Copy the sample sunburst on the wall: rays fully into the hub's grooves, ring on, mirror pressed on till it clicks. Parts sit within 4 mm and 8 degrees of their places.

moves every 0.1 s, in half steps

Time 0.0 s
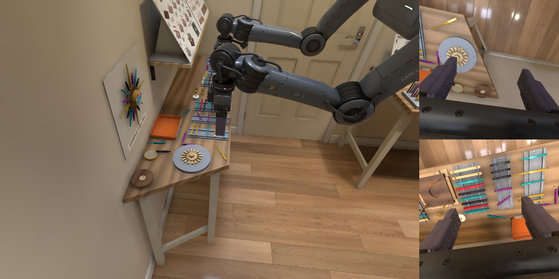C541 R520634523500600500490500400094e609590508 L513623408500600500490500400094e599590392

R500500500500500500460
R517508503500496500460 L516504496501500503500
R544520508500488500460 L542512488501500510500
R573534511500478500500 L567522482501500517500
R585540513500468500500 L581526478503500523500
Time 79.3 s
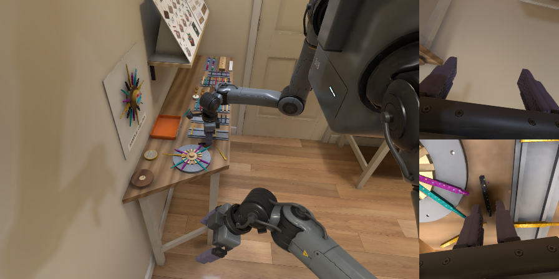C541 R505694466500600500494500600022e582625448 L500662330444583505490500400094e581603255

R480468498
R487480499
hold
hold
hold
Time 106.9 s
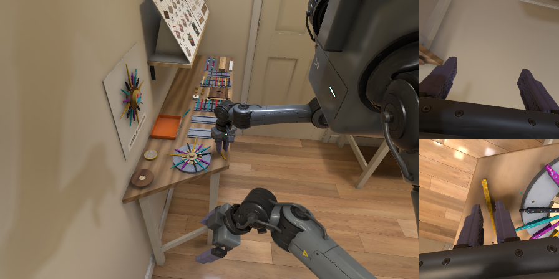C541 R520694449500600500410500457022e605623430 L500662330444583505490500400094e581603255

R499530506
R502522501
R500514500500500500478
hold
hold
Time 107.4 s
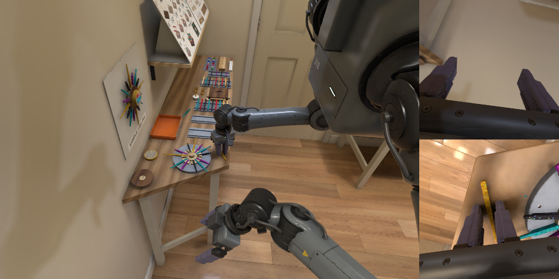C541 R520699450500600499410500457022e603624427 L500662330444583505490500400094e581603255

hold
R500500500
hold
hold
hold
R500496500
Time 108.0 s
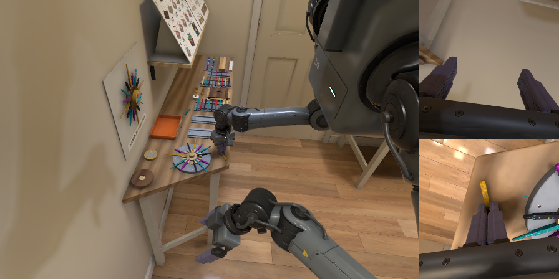C541 R520698450500600499410500457006e603623427 L500662330444583505490500400094e581603255

R498478499500494500500
R498462496500486500500
R487462490500468500500
R477468479500450500500
R468482472500438500500
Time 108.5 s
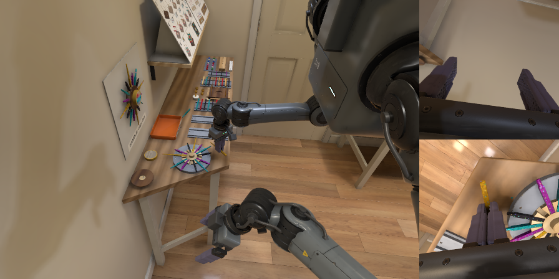C541 R516690446500600500427500432006e604624433 L500662330444583505490500400094e581603255

R463494469500432500500
R464500467500428500500
R467500469500426500500
R468500472498428499500
R468500472498428499500
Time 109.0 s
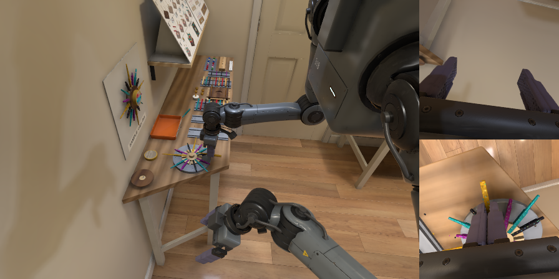C541 R507690439500600500481500402006e597625436 L500662330444583505490500400094e581603255

R468500472500428500500
R470502473500428500500
R471502474499428502500
R470500473499428502500
R468500472500428500500
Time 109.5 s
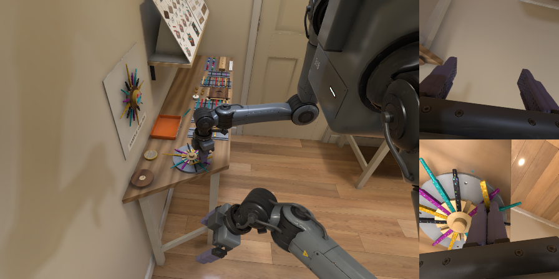C541 R498690430500600501555501417006e589626437 L500662330444583505490500400094e581603255

R466500471500428500500
R467500469498428499500
R466502468498428499500
R461502468500432500500
R461500468500440500500
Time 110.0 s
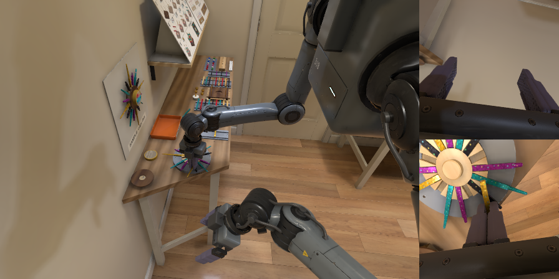C541 R488690421500600500596500471006e576626437 L500662330444583505490500400094e581603255

R468504472500456500500
R476510478500472500500
R490510494500486500500
R498506508
R502506508
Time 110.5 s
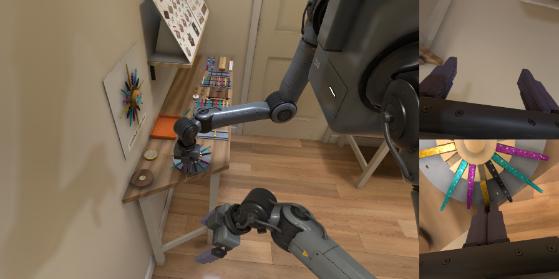C541 R484692419500600501599500489006e569625437 L500662330444583505490500400094e581603255

R501502503
hold
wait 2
R500502504
R501504510
R501506514
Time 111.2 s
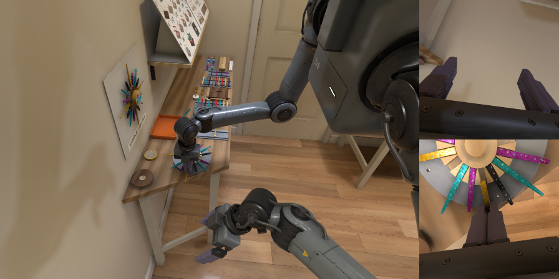C541 R484693420500600500599500489006e569625438 L500662330444583505490500400094e581603255

R502508515
R503510514
R503510511499500502510
R500506507499500502507
hold
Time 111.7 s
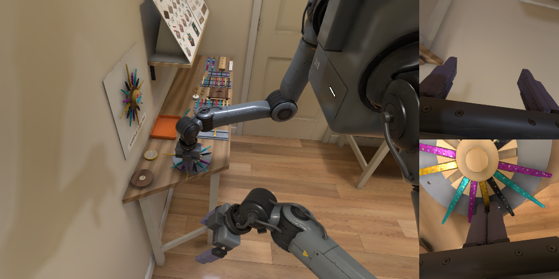C541 R485695423499600500599501489011e570625440 L500662330444583505490500400094e581603255

hold
R499494502
R500476507
R499458518500502500500
R496468549500504500500
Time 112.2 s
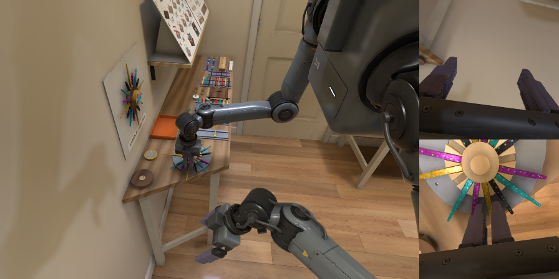C541 R484690425499600500599501488013e571625438 L500662330444583505490500400094e581603255

R494490580501506503500
R493500598501508503503
R493502601501508503500
R492502600501508503500
R492502600502510504500
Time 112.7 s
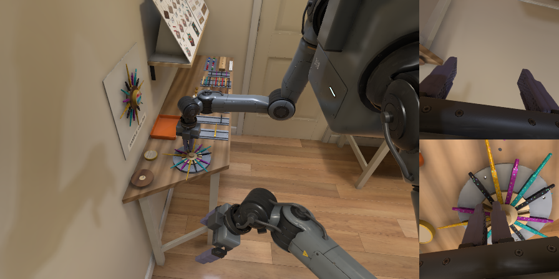C541 R482689450497600500598503481013e570625442 L500662330444583505490500400094e581603255

R492502600501510505500
R492502600501510505500
R492502600501512505500
R492502600501512505500
R494502599504510505500
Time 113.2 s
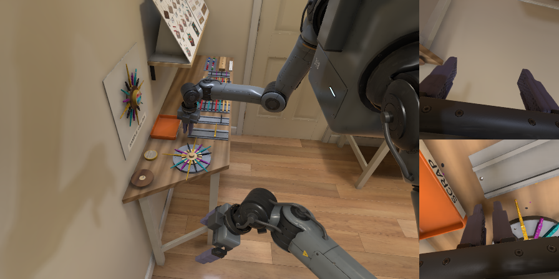C541 R480690476493600502596507472016e566622453 L500662330444583505490500400094e581603255

R492502600504510505500
R492502600501510505500
R492500600501510505500
R493502601502510504500
R493502598502508504500
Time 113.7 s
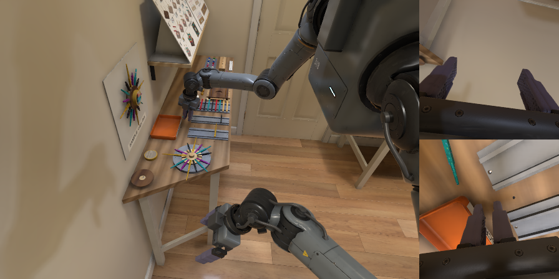C541 R478690504489599504592512463016e560616467 L500662330444583505490500400094e581603255

R492500591502508504500
R495500583502506504500
R496502565502504501500
R497500547
R497500524502502501500
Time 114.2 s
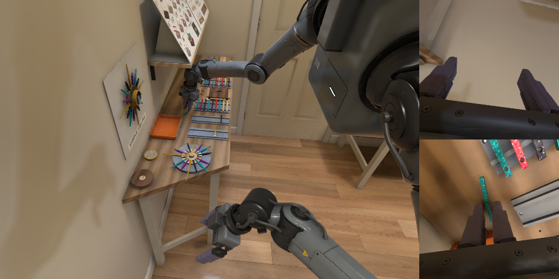C541 R476691527487599506590514458016e553607479 L500662330444583505490500400094e581603255

hold
R501502498500500500500
R500500500
hold
hold
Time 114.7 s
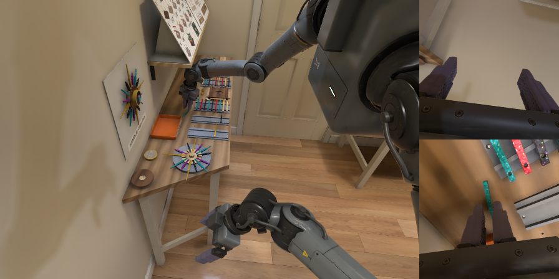C541 R476691528487599507589515458016e552607479 L500662330444583505490500400094e581603255

hold
R495514492
R490528489
R491528492
R494522499
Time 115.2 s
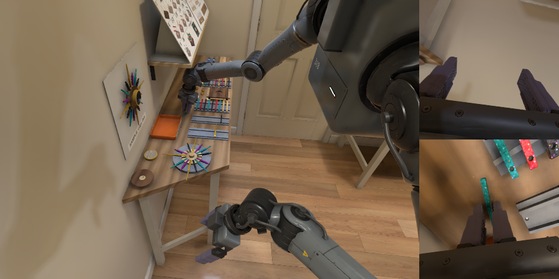C541 R474696526487599506589515457016e550605479 L500662330444583505490500400094e581603255

R497516501
R498510499500500500484
R500506500
hold
hold
